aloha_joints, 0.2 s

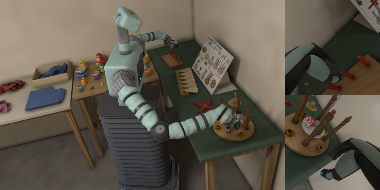R joints 45 50 -28 79 96 -76 -3, 574 -271 943, -1 0 -100, 72 70 0, 35, tips 12 15 104, 18 63 106, 4 63 105. L joints -37 65 35 77 100 -51 -3, 229 738 917, 4 1 -100, -90 -43 -4, 18, tips 13 -18 105, 13 -61 105, 6 -36 62. Torso joints 299. Base. Camera 417 -1263 1897, -22 79 -57, 97 16 -16
[-0.637, 1.132, 0.616, 1.348, 1.745, -0.883, -0.061, 0.22, 0.013, -0.018, 0.105, 0.013, -0.061, 0.105, 0.006, -0.036, 0.062, 0.778, 0.865, -0.491, 1.373, 1.679, -1.333, -0.055, 0.44, 0.012, 0.015, 0.104, 0.018, 0.063, 0.106, 0.004, 0.063, 0.105, 0.299, 0.000, 0.000, 0.000]

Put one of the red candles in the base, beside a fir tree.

[-0.620, 1.123, 0.609, 1.324, 1.745, -0.879, -0.090, 0.22, 0.013, -0.019, 0.104, 0.013, -0.061, 0.105, 0.006, -0.036, 0.062, 0.778, 0.865, -0.491, 1.373, 1.680, -1.333, -0.055, 0.44, 0.013, 0.015, 0.104, 0.018, 0.063, 0.106, 0.004, 0.063, 0.105, 0.299, 0.000, 0.000, 0.000]
